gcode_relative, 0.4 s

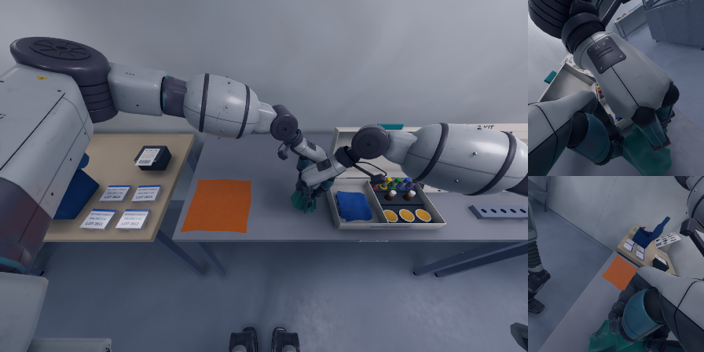R 476 -161 156, 0 0 -100, -1 100 0, 0, tips 19 47 154, 28 63 155, 6 63 154. L 564 -165 156, 0 0 -100, -1 100 0, 0, tips 20 -48 154, 31 -62 155, 6 -62 153. Base. Head 0 50. Camera 135 0 671, 64 0 -77, 0 -100 0

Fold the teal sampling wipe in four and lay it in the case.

T1 G91 G1 X1.3 Y-34.2 Z-16.9
T2 G91 G1 X1.1 Y-34.8 Z-16.1 A0.1 B0.2 C-0.2 S0.0
